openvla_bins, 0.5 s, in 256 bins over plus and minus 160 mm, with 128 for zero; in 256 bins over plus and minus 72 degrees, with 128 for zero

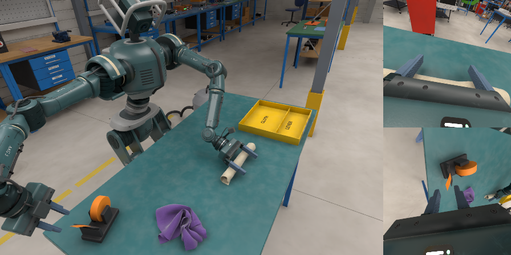R -350 247 633, 33 58 74, 19 -81 55, 34. L 238 149 990, 78 56 -28, -57 46 -68, 110. Base. Camera 693, -5 -85 -53

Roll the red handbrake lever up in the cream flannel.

128 128 128 128 128 128 79 134 131 126 128 128 128 255 128 128 128
